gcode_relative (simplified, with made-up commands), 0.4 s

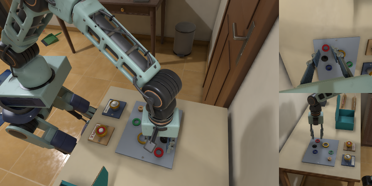R 569 -253 51, 0 -1 -100, -100 1 0, 47. Camera 563 -501 600, -11 66 -74, 99 9 -7

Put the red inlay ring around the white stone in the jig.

G91 G1 X0.0 Y-0.3 Z-21.1
